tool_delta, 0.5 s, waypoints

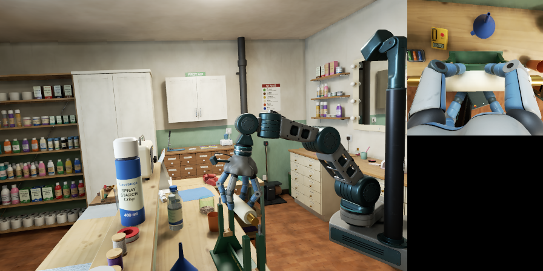R 91 305 750, -17 98 -4, 51 12 85, 62, tips 0 -40 157, 41 0 157, 0 41 157, -41 0 157. Base. Camera 564, -1 10 99, 100 6 0

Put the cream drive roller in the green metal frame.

R489515594499501501485t500517495i472501489m496470488r531501487 B500500500
